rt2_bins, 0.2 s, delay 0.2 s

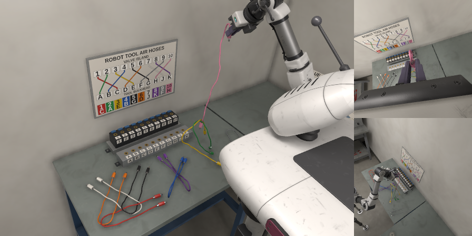R 695 -158 648, 68 3 -73, 5 -100 0, 12. Base. Camera -142 542 1025, 69 -41 -60, -47 -88 6

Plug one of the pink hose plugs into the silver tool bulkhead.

0 128 128 128 128 128 128 254 128 128 128
